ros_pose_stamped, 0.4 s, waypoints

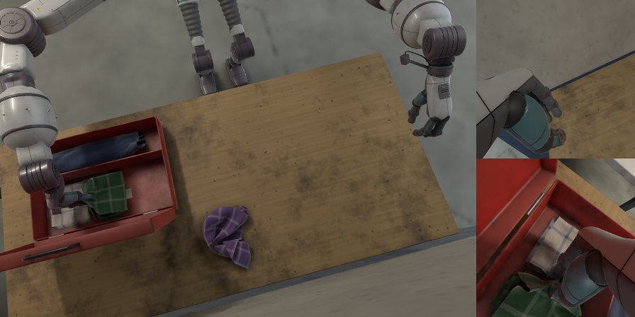R 783 -655 849, 3 49 -87, -5 -87 -49, 0, tips 19 43 153, 31 59 154, 6 61 154. L 922 425 993, 14 -14 -98, -99 1 -14, 23, tips 21 -36 153, 30 -79 155, 6 -79 155. Base. Camera 1165 -187 2020, -29 6 -96, 30 95 -4
right_pose: {position: {x: 0.7833, y: -0.6546, z: 0.8489}, orientation: {x: -0.967, y: 0.029, z: -0.006, w: 0.253}}
right_gripper: {position: 0.0000}
right_thumb: {thumb_x: 0.0195, thumb_y: 0.0429, thumb_z: 0.1534}
right_index: {index_x: 0.0307, index_y: 0.0593, index_z: 0.1539}
right_middle: {middle_x: 0.0057, middle_y: 0.0609, middle_z: 0.1542}
left_pose: {position: {x: 0.9221, y: 0.4246, z: 0.9932}, orientation: {x: 0.697, y: -0.710, z: 0.100, w: 0.000}}
left_gripper: {position: 0.0227}
left_thumb: {thumb_x: 0.0213, thumb_y: -0.0363, thumb_z: 0.1530}
left_index: {index_x: 0.0297, index_y: -0.0795, index_z: 0.1545}
left_middle: {middle_x: 0.0057, middle_y: -0.0794, middle_z: 0.1548}
base: {forward: 0.0000, left: 0.0000, turn_left: 0.000}

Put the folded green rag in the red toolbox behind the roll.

right_pose: {position: {x: 0.7820, y: -0.6699, z: 0.8406}, orientation: {x: -0.966, y: 0.029, z: -0.008, w: 0.257}}
right_gripper: {position: 0.0005}
right_thumb: {thumb_x: 0.0251, thumb_y: 0.0760, thumb_z: 0.1401}
right_index: {index_x: 0.0278, index_y: 0.0390, index_z: 0.1447}
right_middle: {middle_x: 0.0068, middle_y: 0.0509, middle_z: 0.1489}
left_pose: {position: {x: 0.9221, y: 0.4246, z: 0.9929}, orientation: {x: 0.697, y: -0.710, z: 0.100, w: 0.001}}
left_gripper: {position: 0.0226}
left_thumb: {thumb_x: 0.0213, thumb_y: -0.0364, thumb_z: 0.1530}
left_index: {index_x: 0.0298, index_y: -0.0794, index_z: 0.1546}
left_middle: {middle_x: 0.0057, middle_y: -0.0793, middle_z: 0.1548}
